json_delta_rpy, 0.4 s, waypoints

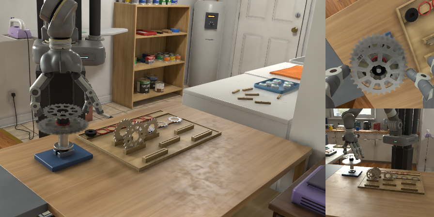R 623 3 169, -1 2 -100, -6 100 2, 113, tips 0 -72 176, 30 100 174, 0 65 178, -30 101 173. Base. Camera 1655 -3 529, -91 27 -32, 26 96 7

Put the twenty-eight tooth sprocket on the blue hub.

{"arm": {"position": {"x": -1.3, "y": 0.4, "z": -1.8}, "rotation": {"roll": 0.2, "pitch": -1.1, "yaw": -0.1}, "grip": 0.64, "thumb": {"thumb_x": 0.0, "thumb_y": 5.1, "thumb_z": 0.7}, "index": {"index_x": 0.0, "index_y": 0.4, "index_z": -0.1}, "middle": {"middle_x": 0.0, "middle_y": -7.7, "middle_z": 0.4}, "ring": {"ring_x": 0.0, "ring_y": -0.4, "ring_z": 0.2}}, "base": {"forward": -0.1, "left": 0.0, "turn_left": 0.0}}
